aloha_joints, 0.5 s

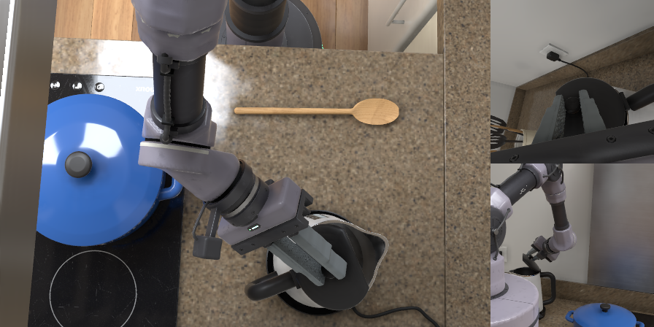R joints 11 58 98 83 64 59, 626 94 286, 51 72 -47, 32 -67 -67, 23. Torso joints 443. Camera 606 -21 1063, -15 1 -99, -4 100 1
[0.199, 1.016, 1.715, 1.444, 1.119, 1.022, 0.21, 0.443]

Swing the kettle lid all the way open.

[0.304, 1.191, 1.474, 1.202, 1.464, 1.266, 0.00, 0.443]
